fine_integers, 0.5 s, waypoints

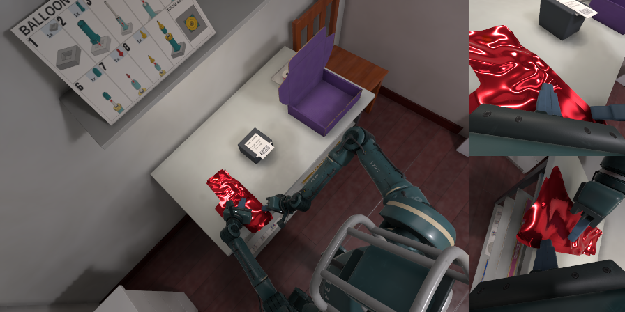R 477 -50 16, 59 41 -69, 57 40 72, 0. L 571 -15 16, 43 -67 -60, -85 -53 0, 0. Base. Camera 162 118 1247, 43 -19 -88, -71 -67 -20
47701,-5030,1591,11972,23040,9754,0,57082,-1521,1615,21745,-11961,10803,0,0,0,0

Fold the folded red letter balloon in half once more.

47417,-5221,1189,11950,23210,9624,0,57365,-1530,1415,22104,-11695,10941,0,47,-13,-1
